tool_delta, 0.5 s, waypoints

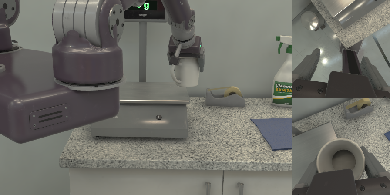R 138 325 1430, 16 78 61, 97 -1 -24, 83. L -183 179 1284, 0 100 0, 69 0 -72, 94. Camera 527, 0 29 96, 100 -1 0

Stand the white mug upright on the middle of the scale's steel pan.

R511377510513501484485 L499501500500500500500
